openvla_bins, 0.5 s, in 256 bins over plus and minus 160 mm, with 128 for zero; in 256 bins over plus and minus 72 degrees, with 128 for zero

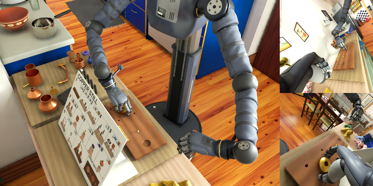R -88 81 1230, 1 72 70, 73 47 -49, 65, tips 15 6 124, 24 87 125, 6 86 125, -10 40 62, -22 39 56. L 171 202 927, -44 46 77, 78 63 7, 4, tips 15 -37 124, 21 -56 125, 4 -56 126, -12 -57 122, -27 -59 109. Base. Camera 1758, 0 -72 -70

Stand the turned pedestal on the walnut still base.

122 99 114 128 129 130 174 128 128 128 128 128 128 128 128 128 128 128 130 129 128 129 128 128 128 128 128 128 10 128 128 128 128 128 128 128 128 128 128 128 128 128 128 128 128 128 128
